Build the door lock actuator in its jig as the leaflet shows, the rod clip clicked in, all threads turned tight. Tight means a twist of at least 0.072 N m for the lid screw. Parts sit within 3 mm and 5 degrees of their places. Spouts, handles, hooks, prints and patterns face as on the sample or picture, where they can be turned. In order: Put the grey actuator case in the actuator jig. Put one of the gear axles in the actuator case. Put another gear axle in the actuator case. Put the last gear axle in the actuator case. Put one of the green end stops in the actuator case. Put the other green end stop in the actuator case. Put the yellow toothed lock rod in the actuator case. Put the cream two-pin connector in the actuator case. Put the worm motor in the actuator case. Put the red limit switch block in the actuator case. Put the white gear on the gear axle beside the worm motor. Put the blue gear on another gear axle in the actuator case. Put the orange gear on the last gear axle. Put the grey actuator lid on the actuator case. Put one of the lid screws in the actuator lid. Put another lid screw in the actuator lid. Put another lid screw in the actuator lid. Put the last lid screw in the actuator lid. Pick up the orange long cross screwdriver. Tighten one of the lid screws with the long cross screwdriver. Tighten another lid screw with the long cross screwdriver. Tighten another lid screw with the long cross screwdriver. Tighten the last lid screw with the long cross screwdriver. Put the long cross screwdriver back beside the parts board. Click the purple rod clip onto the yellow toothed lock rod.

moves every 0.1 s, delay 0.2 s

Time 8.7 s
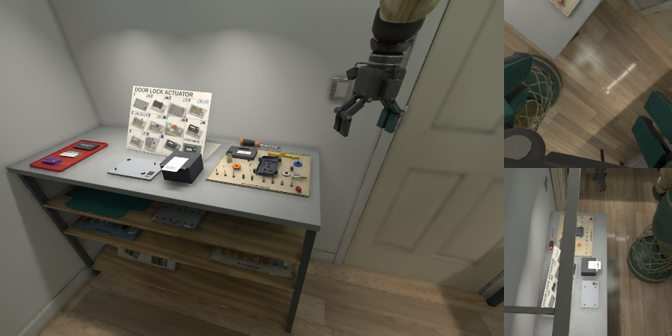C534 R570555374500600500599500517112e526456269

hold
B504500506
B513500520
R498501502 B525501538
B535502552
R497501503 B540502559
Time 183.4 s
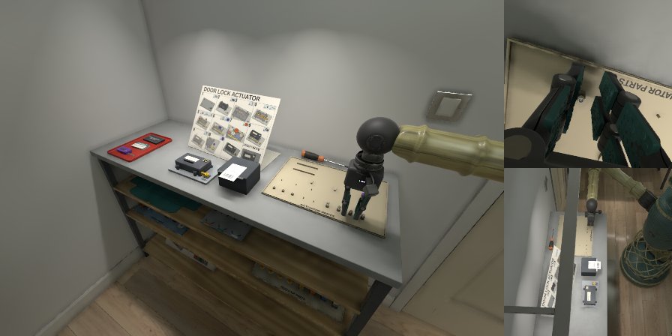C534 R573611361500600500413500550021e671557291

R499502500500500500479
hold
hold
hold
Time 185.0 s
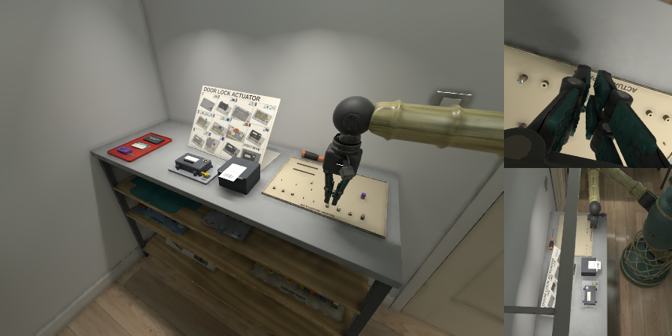C534 R554599364501600500413501550008e659539306

R431500510e444472542
R432501510e442476539
R432501511e440480536
R432500512e439484533
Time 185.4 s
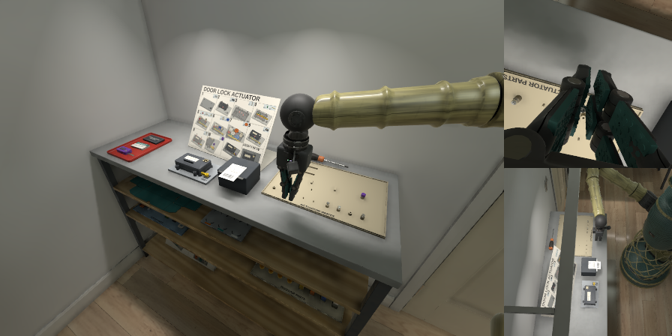C534 R524599368501600499413501550008e635523326

R432500512501500501500e438487530
R432500513e436491528
R432500515e436494525
R432501517e435497522
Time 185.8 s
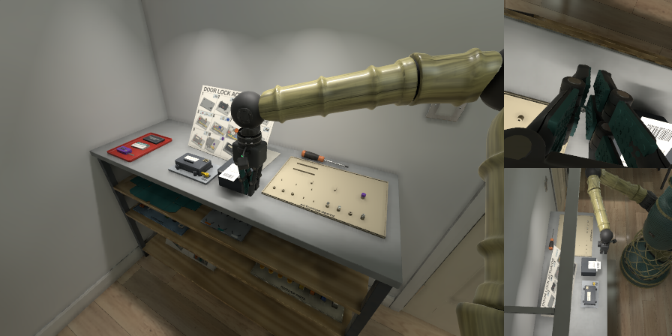C534 R495599373501600499413501550008e607515340

R433500519e436501519
R435501523e437505517
R438500529e439509515
R448500540e446514514
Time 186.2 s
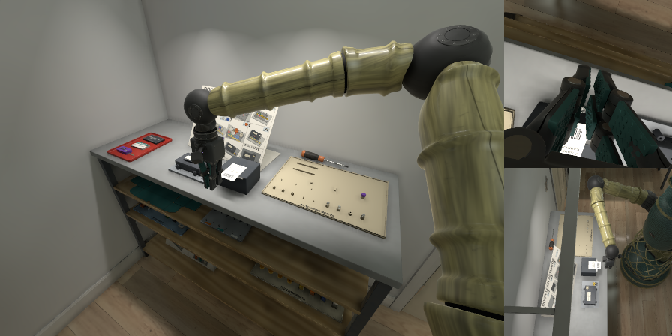C534 R466599380501600499413501550008e579514351

R462501550e456518512
R479506554e468520511
R492512549e480521510
R499516534
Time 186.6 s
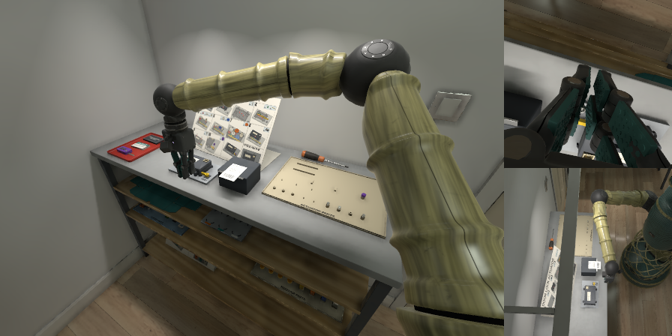C534 R444599396501600499413501549008e555520357

R501518518
R501513507
R501505502
R501501500
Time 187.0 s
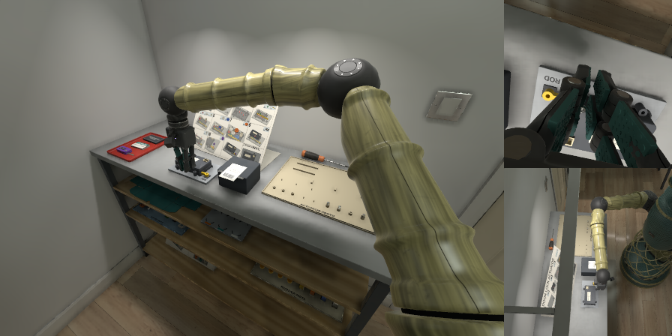C534 R441605411500600499413500550008e548527360

hold
hold
hold
hold
hold
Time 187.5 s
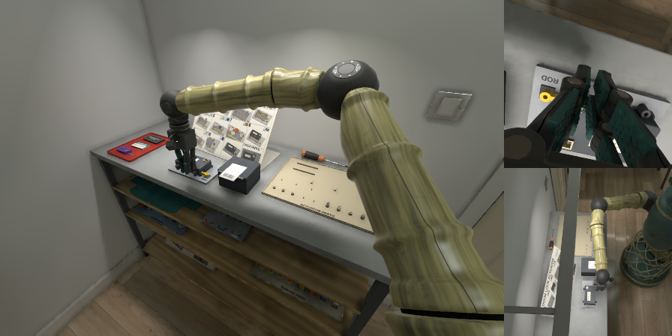C534 R441607411500600500413500550008e548527360

hold
R501500500
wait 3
R499503499
R499506499
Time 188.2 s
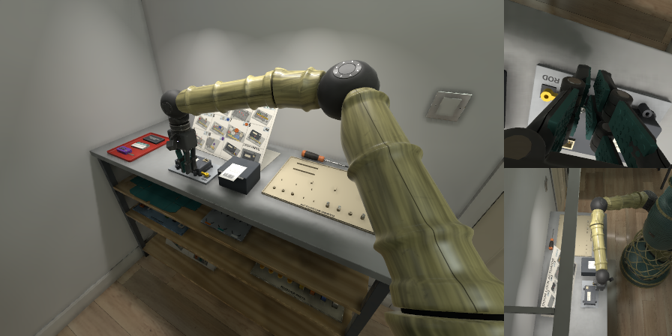C534 R441607411500600500413500550008e549527360

R500507499
R501507499
R501506499
R500505499
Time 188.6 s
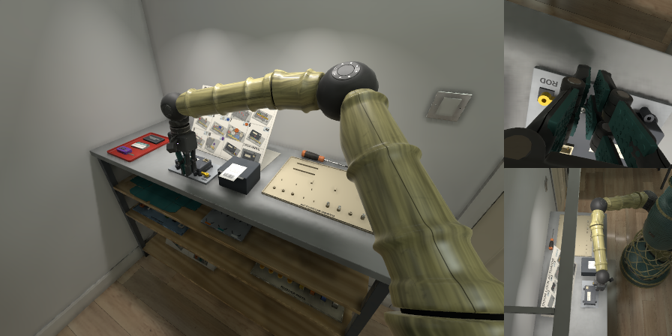C534 R441609411500600500413500550008e548528361

R500503500
hold
hold
hold
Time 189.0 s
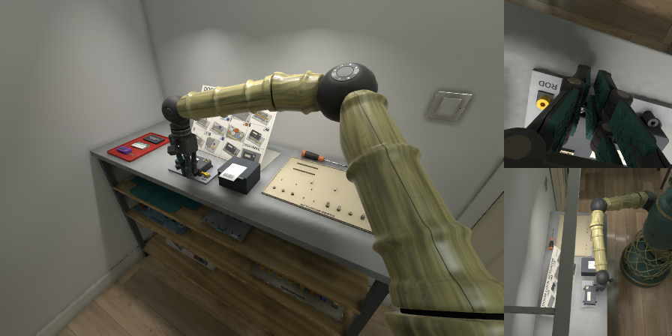C534 R442611411500600500413500550008e549528361

R500501499
R500503499500500500510
R500503500500500500506
hold
R499501500
hold
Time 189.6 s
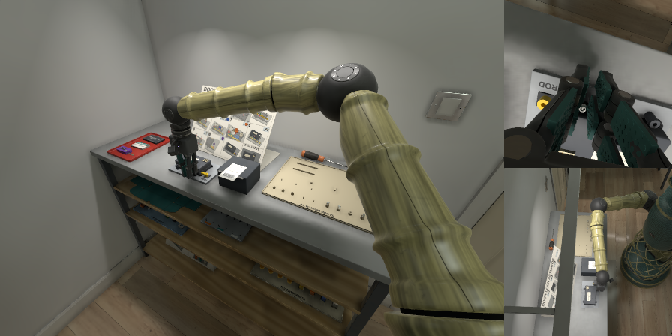C534 R442611411500600500413500550017e549529361

R500496500
R500490500e502499500
R500482499
R501475499
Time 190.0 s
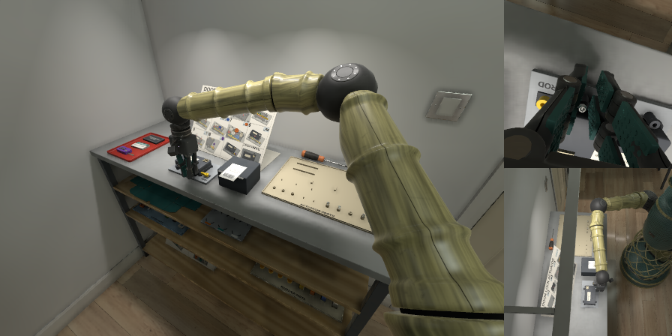C534 R442611411500600500413500550014e549528361

R508464496
R519457492e522479490
R539467485e542482490
R555485479e558486489
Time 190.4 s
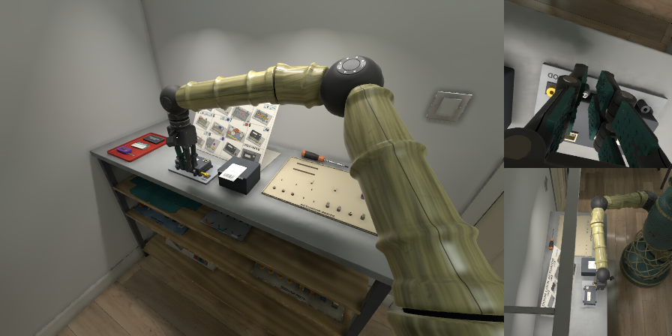C534 R443601410500600500413500550014e551524359

R562497477e564490487
R563500476e565493484
R562500475e563496482
R563500475499500500507e563499479
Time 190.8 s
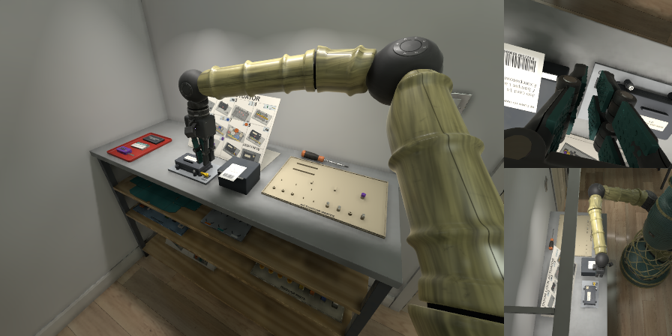C534 R464592402500600501413499550014e573517354

R563500476e562501477
R564501475e561504474
R562501475499500499500e559507472
R563501475e559511469
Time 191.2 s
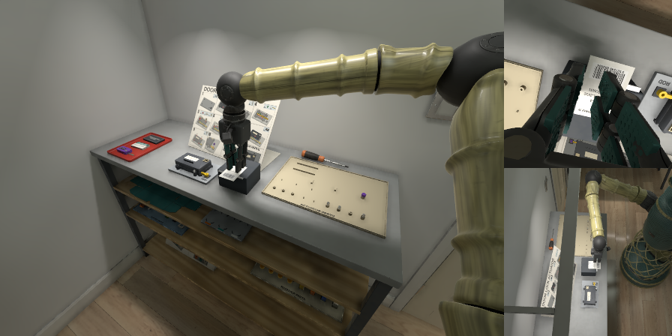C534 R491592392499600501413499550021e601516344

R564500475e558514467
R564500475e557517464
R562500476e555521462
R562501475e554526459
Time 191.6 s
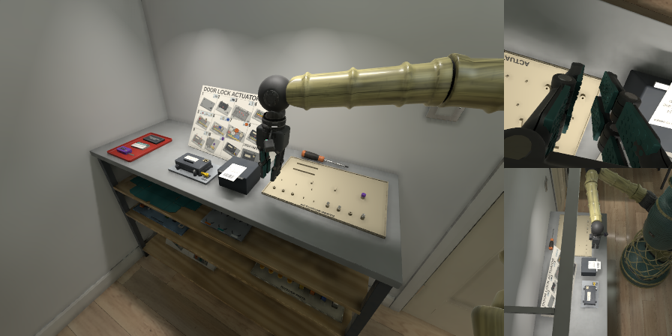C534 R517592381499600501413499550021e627521331

R563501475e552531457
R564501475e549535455
R563501476e546540454
R561502476
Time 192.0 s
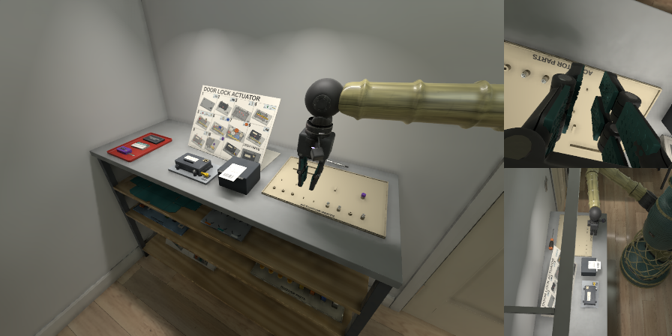C534 R544592370499600501413499550021e651532312

R559508477
R554516479
R536528486
R517536493
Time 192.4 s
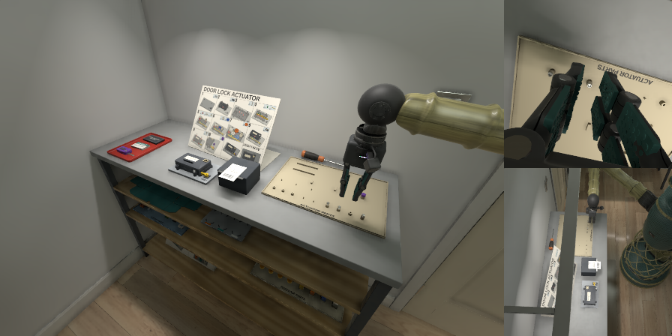C534 R571593360499600501413498549021e670551292

R505530498
R500518499
R499508499
hold
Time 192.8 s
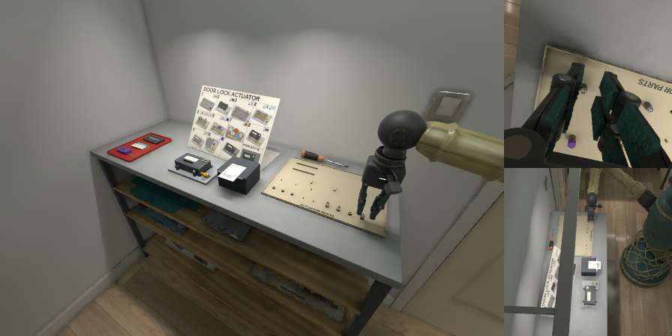C534 R581606356499600500413499549021e675564283

hold
hold
hold
hold
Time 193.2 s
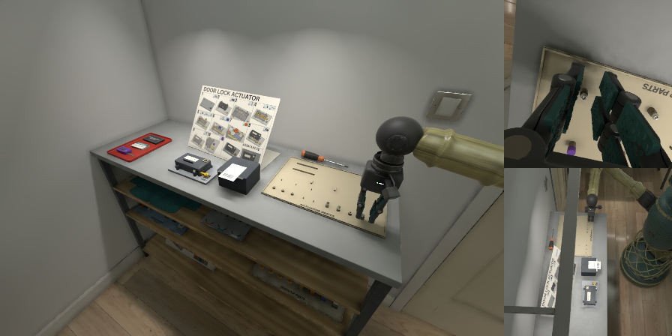C534 R581608356500600500413500549021e676565283

hold
R498499500
hold
hold
R500500500
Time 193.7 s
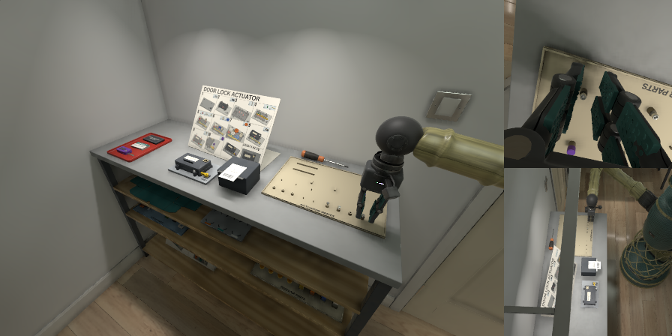C534 R581608356500600500413500550021e676565283

hold
R500504500
R500512500
R500516500
R500515500
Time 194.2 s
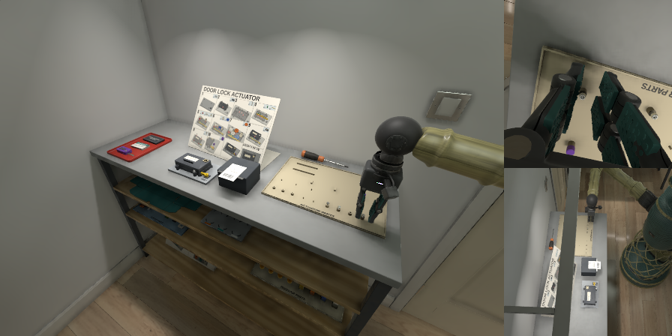C534 R581608356500600500413500550021e676565283

R499510500
R499504499
R499500499500500500479
hold
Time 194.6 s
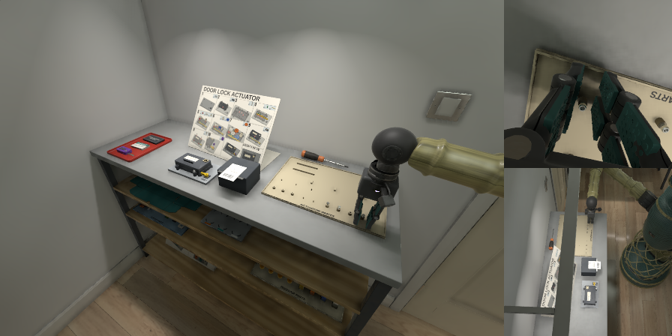C534 R581615356500600500413500550021e676567283

hold
hold
R500497500
R500493500
